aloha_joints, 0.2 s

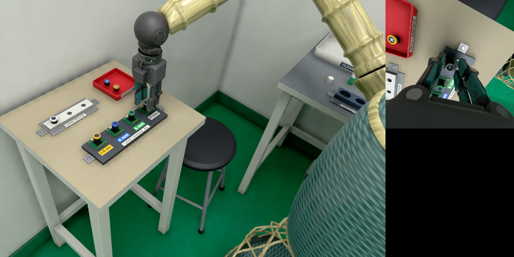R joints 122 17 60 101 118 68 155, 691 74 854, 0 0 -100, -100 -9 0, 31. Torso joints 452. Base. Camera 230 625 1480, 33 -63 -71, -80 -59 15
[2.126, 0.292, 1.055, 1.766, 2.061, 1.180, 2.713, 0.28, 0.452, 0.000, 0.000, 0.000]

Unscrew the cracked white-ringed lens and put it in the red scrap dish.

[2.125, 0.291, 1.055, 1.765, 2.061, 1.180, 2.713, 0.07, 0.452, 0.000, 0.000, 0.000]
